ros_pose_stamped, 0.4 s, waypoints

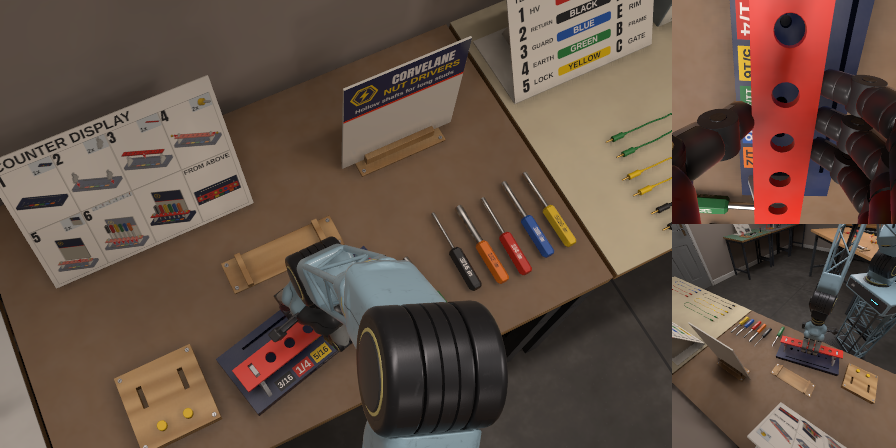R 579 248 906, 2 3 -100, 54 84 3, 42, tips 0 -34 175, 30 32 178, 0 32 178, -30 32 178. Base. Camera 207 113 2275, 38 11 -92, 30 -95 1
pose: {position: {x: 0.5794, y: 0.2482, z: 0.9057}, orientation: {x: 0.280, y: 0.960, z: 0.014, w: 0.004}}
gripper: {position: 0.0421}
thumb: {thumb_x: 0.0000, thumb_y: -0.0336, thumb_z: 0.1750}
index: {index_x: 0.0303, index_y: 0.0321, index_z: 0.1777}
middle: {middle_x: 0.0000, middle_y: 0.0318, middle_z: 0.1777}
ring: {ring_x: -0.0303, ring_y: 0.0317, ring_z: 0.1776}
base: {forward: 0.0000, left: 0.0000, turn_left: 0.000}

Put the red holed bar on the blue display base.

pose: {position: {x: 0.5813, y: 0.2471, z: 0.9054}, orientation: {x: 0.280, y: 0.960, z: 0.015, w: 0.004}}
gripper: {position: 0.0276}
thumb: {thumb_x: 0.0000, thumb_y: -0.0114, thumb_z: 0.1679}
index: {index_x: 0.0303, index_y: 0.0206, index_z: 0.1748}
middle: {middle_x: 0.0000, middle_y: 0.0195, middle_z: 0.1747}
ring: {ring_x: -0.0303, ring_y: 0.0203, ring_z: 0.1747}
base: {forward: 0.0001, left: 0.0000, turn_left: 0.000}
